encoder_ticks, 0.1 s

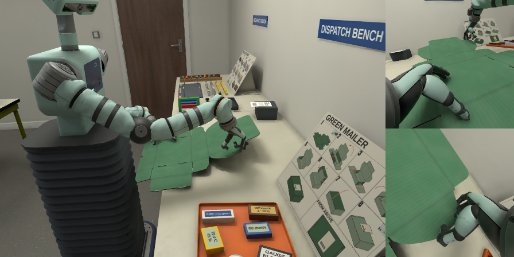R joints 54 12 -9 58 47 -95 35, 622 -162 77, -22 -4 -98, 96 17 -22, 29, tips 13 11 90, 13 70 92, 5 36 62. L joints -18 16 -21 122 39 -42 33, 329 88 12, 17 -64 -75, -98 -1 -21, 81, tips 13 11 102, 18 -89 104, 3 -91 104. Torso joints 299. Base. Camera 459 -1060 585, 1 91 -41, 100 -3 -5
2657,2186,1949,2710,2581,965,2450,29,13,11,90,13,70,92,5,36,62,1844,2231,1806,3432,2493,1569,2424,81,13,11,102,18,-89,104,3,-91,104,299,0,0,2048

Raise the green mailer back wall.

2629,2186,1964,2808,2598,890,2491,27,13,11,90,14,66,91,5,37,63,1877,2213,1824,3432,2526,1423,2523,73,10,6,103,18,-89,104,-3,-82,106,298,0,0,2048
